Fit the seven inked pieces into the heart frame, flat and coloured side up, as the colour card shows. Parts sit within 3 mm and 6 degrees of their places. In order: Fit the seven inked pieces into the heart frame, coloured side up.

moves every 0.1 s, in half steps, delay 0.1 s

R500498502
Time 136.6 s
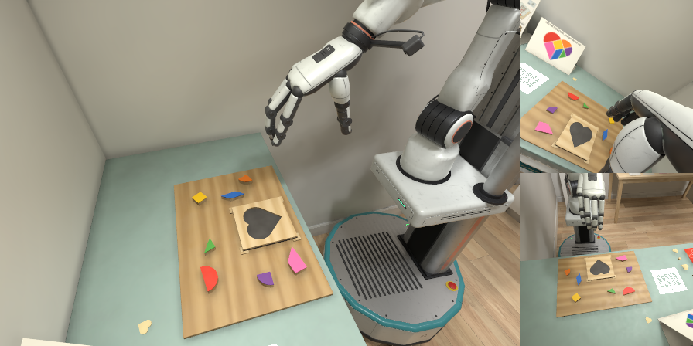C541 R531589389500600501402500482136t521485675i530648677m506649678r482650673l460647646e654530447

Ri499500500m500498500
Ri497500500m500473498r500485502l500497502
R502500500i494500500m501437479r501441491l502469509
Ri493500499m502422446r502416458l509424494
Rm503443438r503428424l511413455
Rm502475455r501466433l506444432
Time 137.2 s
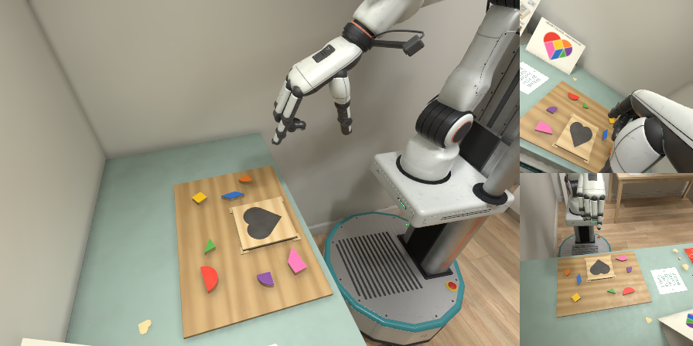C541 R531589389500600501402500482104t521484675i523646677m507574641r484575648l466591651e654530447

Rm501495482r501493463l502483450
R500500502m500498491r501500491l501500480
Rm500500494r501500497l501501495
Rl501501496 B504503500
Rl500501496 B514510500
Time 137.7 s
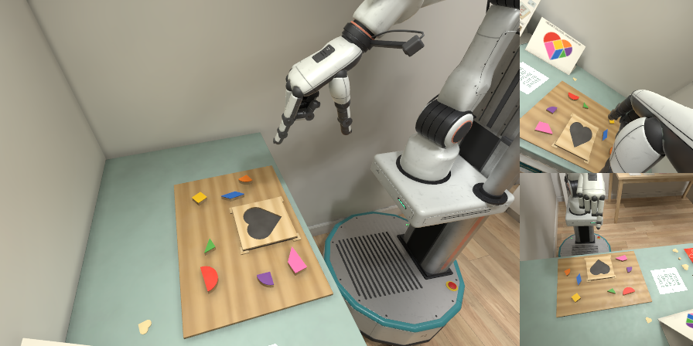C541 R531589389500600501402500482097t521484675i522643678m508562607r486557594l470555588e654530447

B527520500
B537528500
B541531500
B540530501
B534526501
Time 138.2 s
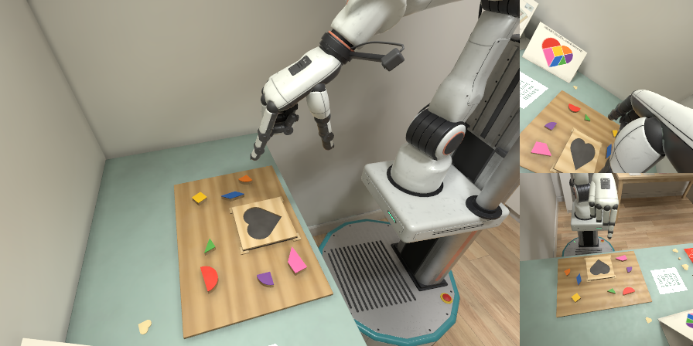C541 R516589373500600501402500482097t521484675i522643678m509562606r486557594l469555585e641530434

B524518500
B511508500
hold
hold
hold
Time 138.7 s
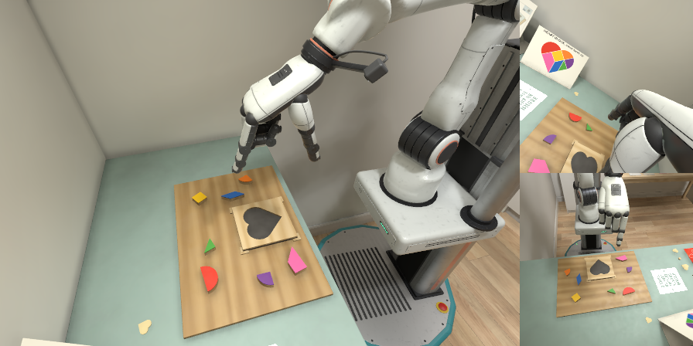C541 R510589366500600501402500482097t521484675i522643678m509562606r486557594l469555585e633530424

hold
hold
hold
R493510497500498500500t500502501i499500500
R481522490t500507501i499494500
R472534485500496500500t500511501i500490500
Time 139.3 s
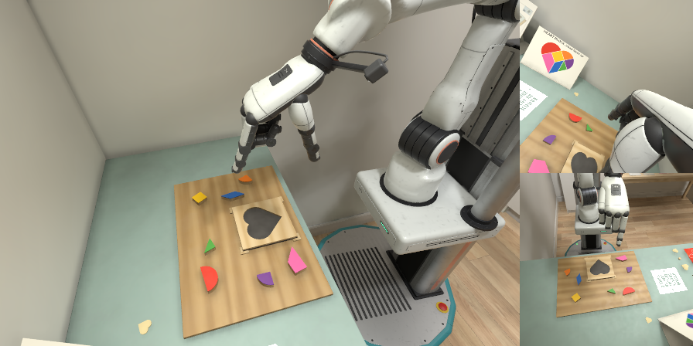C541 R509590365499600501402500481097t521484675i522643678m509562606r486557594l469555585e632530424

R465540479500494500500t500514501i500489500
R458550476498494500500i500490500
R452556473498494502500i500489500
R450558472500492502500t500503498i500490500
R450558472500492502500t500508500i500490500
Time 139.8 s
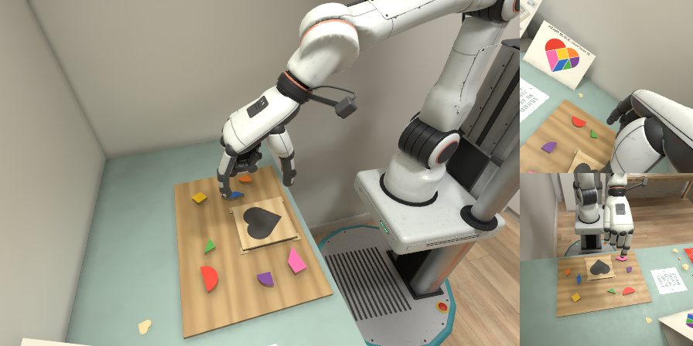C541 R499602359501600501403501476072t522501677i521626678m509562606r486557594l469555585e621528418

R450560472498494502500t500511500i500489498
R450560472497494504500t500511500i500489493
R450558472497492504500t500510500i501488485
R451558470498492502500t500510499i502488480
R449558470498494502500t500510495i502490486
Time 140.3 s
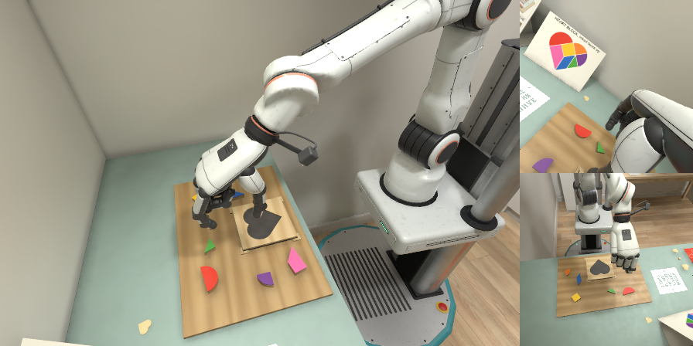C541 R485618350501600501405501469050t522514677i522608671m509562606r486557594l469555585e604530410

R450558472497494504500t500510488i501497493
R456554475497494504500t501510481i500498499
R463544479497494504500t501508483i500498500
R474534485t501509489i500497500
R485524491497498504500t499504502i501494498m500500498r500500499l501501498
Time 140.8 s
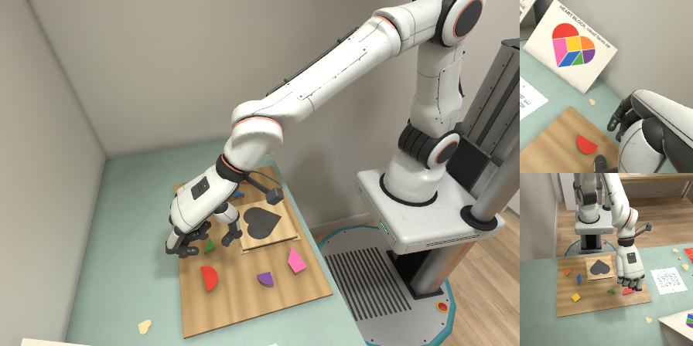C541 R472633343501600501407501463028t523530659i524598657m509562606r486557594l469555585e588535402

R494514497t500498501i500499500m500500499r500501500l501500500
R498506502t501500499
R500500502t501502496m500500501r500500501
R502498502500500500500
Rt500503498i500499499
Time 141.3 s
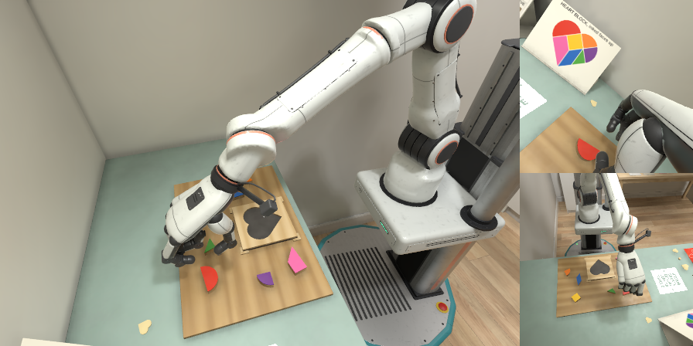C541 R470638341500600500408500462023t524534656i524596657m509562605r486557594l470555585e585536401

Rt500502500i500500499
Rt500501500
Ri500501500
hold
R504496503
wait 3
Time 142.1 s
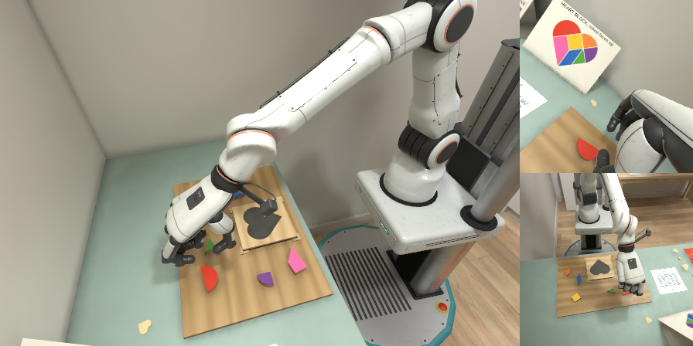C541 R470637341500600501408500462021t524537655i524597656m509562605r486557594l470555585e585536401

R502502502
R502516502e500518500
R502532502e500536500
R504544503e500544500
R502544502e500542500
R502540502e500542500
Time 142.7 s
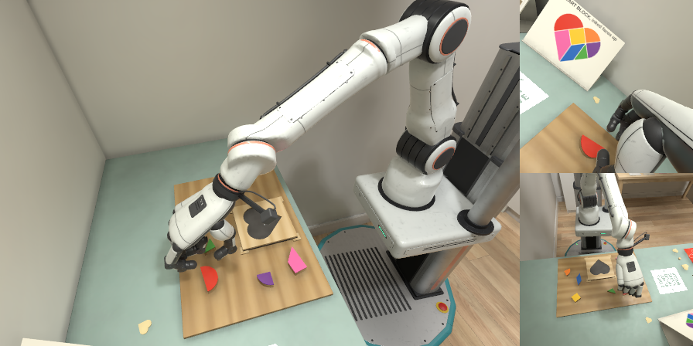C541 R470645341500600501408500462021t524537655i524597656m509562605r486557594l470555585e585544400

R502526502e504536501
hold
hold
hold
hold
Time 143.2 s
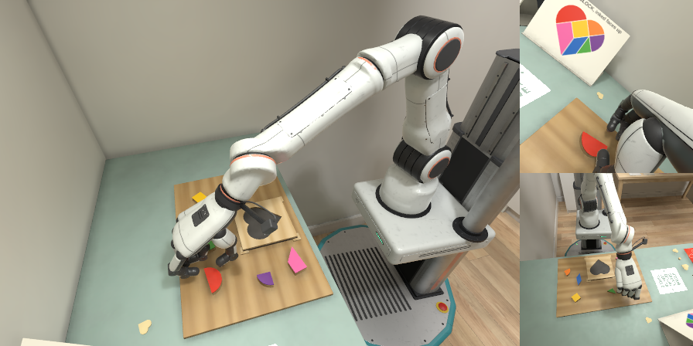C541 R470650341500600500408500462021t524537655i524597656m509562605r486557594l470555585e586549401

hold
hold
R515498497500498500500
R529500489498496498500
R542500484499494496500
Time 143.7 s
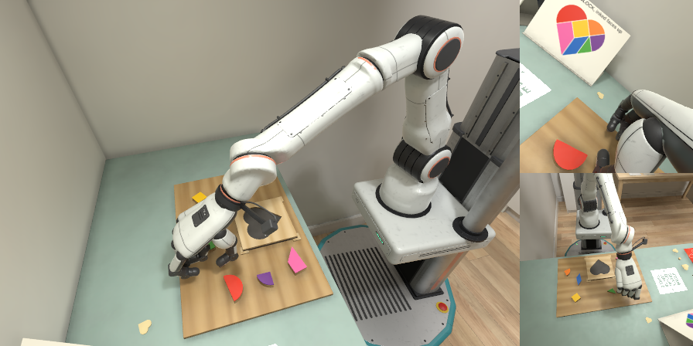C541 R471650341500600501408500461021t524537655i524597656m509562605r486557594l470555585e586549401

R548502483501494496500
R541504488501494496500
R530506492
R515506495498498498500
R506504499
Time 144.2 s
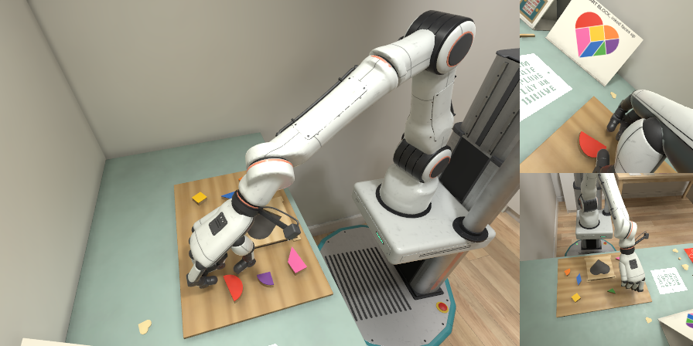C541 R482652337503600501410503457021t524537655i524597656m509562605r486557594l470555585e591547401

hold
R502500502
hold
hold
R513496498501500504500
R523496494501500506500
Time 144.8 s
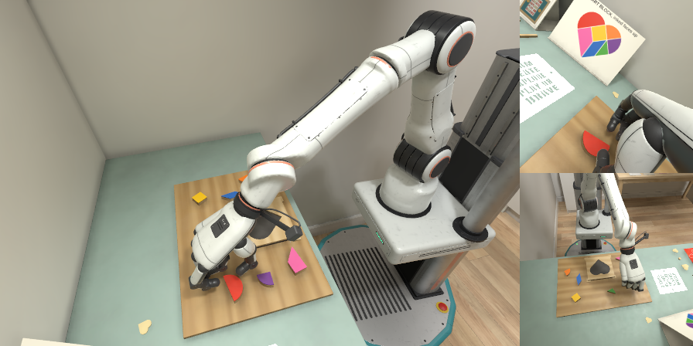C541 R482653336503600500410503457021t524537655i524597656m509562605r486557594l470555585e591547401

R519498496
R508502500500500502500
R502502500
R502500500
hold
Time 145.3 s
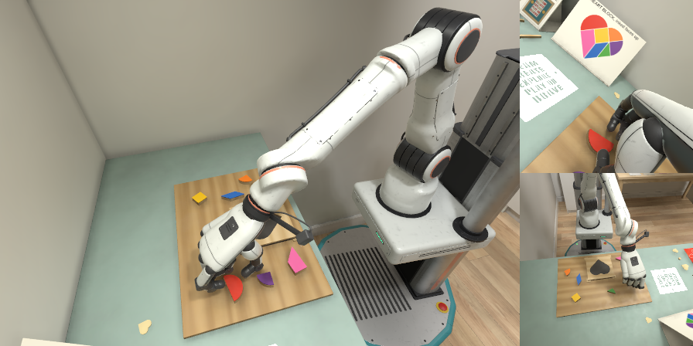C541 R485653335500600500410500457021t524537655i524597656m509562605r486557594l470555585e593546402

hold
R502504502
R500512502
R500518502
R502518502500502502500
R502514502
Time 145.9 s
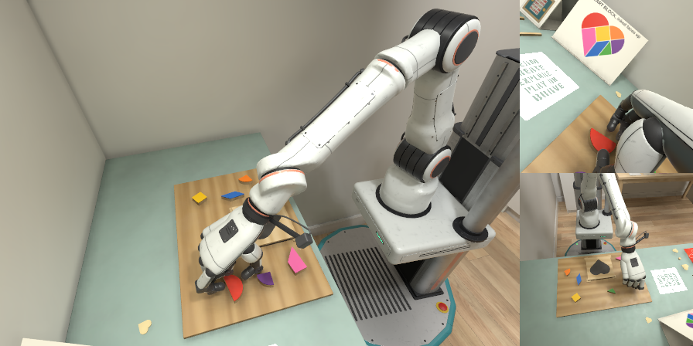C541 R485656335500600500410500457021t524537655i524597656m509562605r486557594l470555585e592546401

R502508502500500500500
hold
hold
hold
Rt500505500i500496500
hold
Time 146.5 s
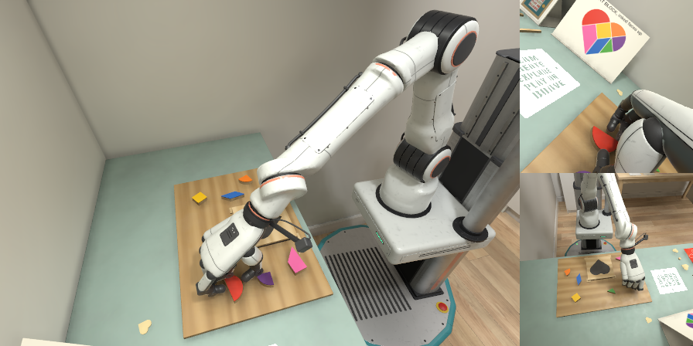C541 R485658335500600500410500457021t524537655i524597656m509562605r486557594l470555585e592547401

Rt501504500i501496500
Rt501502500i501495500
hold
Rt500502500i500495500
Rt500502500i500495500
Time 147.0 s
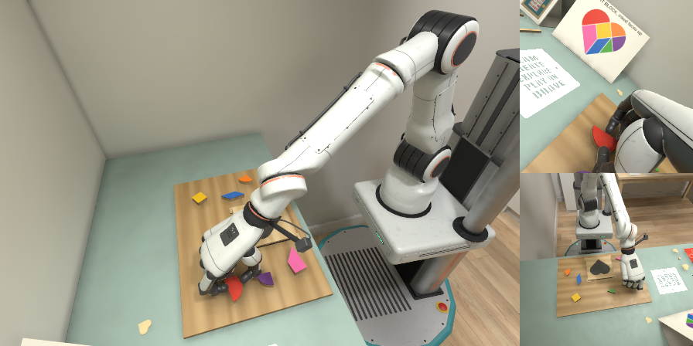C541 R485658335500600500410500457013t525542655i525590656m509562605r486557594l470555585e592547401

Rt500499500i500499500
Rt500501498i500497498m500500498r500500498l500501498
Rt500504497i501496497m500500495r500500496l501500496
R502494502t500505498r500500496
R502486502t501507498i501494498m500500495r500500496l501501496
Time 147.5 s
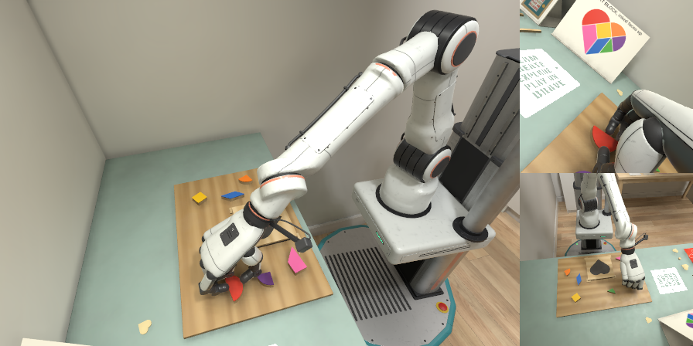C541 R485658335500600500410500457013t524541654i525589656m509562601r486557591l470555582e592547401

R503476505500506500500m500500496r500500496l501501496
R504470509500516500500t500506498m500500496r500500496
R507470516500528500500m500500496r500501496l500501497
R510480522500538500500m500500496r500501496l500501497
R511490527502548500500m500500496r500501496l500501497
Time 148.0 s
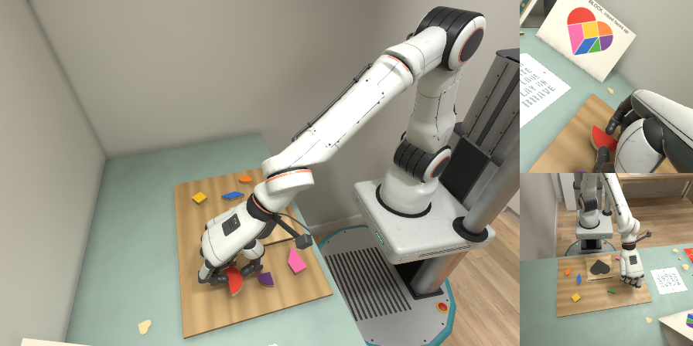C541 R486652338500600500404500472012t525542654i525589657m509562595r486557585l470557577e595545402

R510496531502558500500m500500496r500501496l500501497
R512496533502564500500
R514498535502566500500m500501497r499502498l500501498
R514500533504566501500
R514500533504566499500m500502498r499502499l500501499
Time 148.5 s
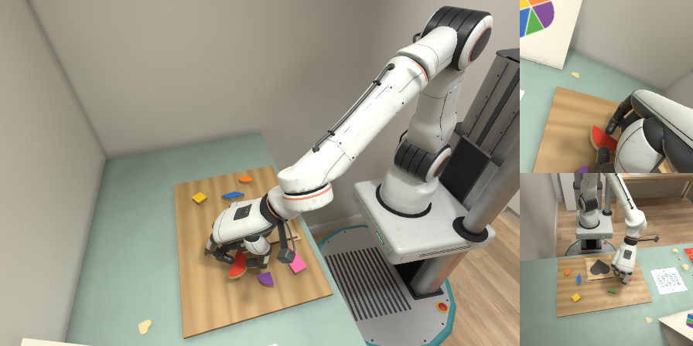C541 R489651346500600499404500528013t525542654i525589657m509562590r486559581l469559573e597545401

R514500535502564498500
R516500536502566498500r500502499
R516500536503566496500
R514502533503564496500
R514502535503566496500
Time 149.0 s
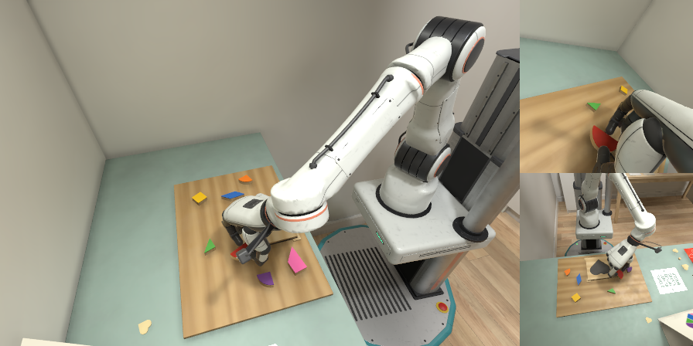C541 R492651355499600499437500578013t525542654i525589657m509564589r486561580l469559572e592548395

R516502536503566496500
R516500536502566498500
R514500535502564498500
R514500535501566496500
R514502535499566496500
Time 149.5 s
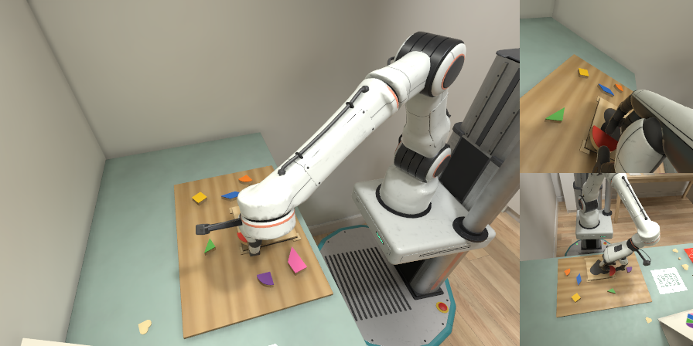C541 R495651364499600500494500600013t525542654i525589657m509564589r486561580l469559572e583553390

R514502535500564498500
R512500531500556498500
R511502527501546496500
R510504520501534496500
R508506514498522498500
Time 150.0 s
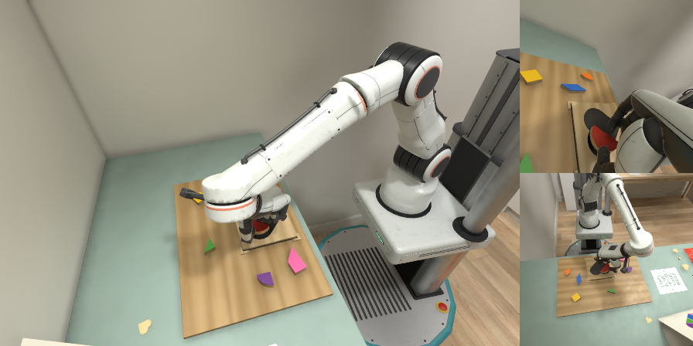C541 R498651372500600500544500590013t525542654i525589657m509564589r486561580l469559572e574557390

R504508509498512500500
R501508504500506500500
hold
hold
hold
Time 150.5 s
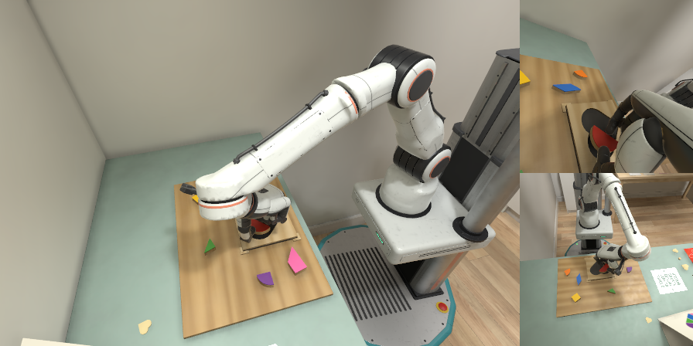C541 R499653373500600500552500585013t525542654i525589657m509564589r486561580l469559572e572559390

R506498501502494502500
R510500502504490503500
R508502502502492502500
R504502503
R502502502
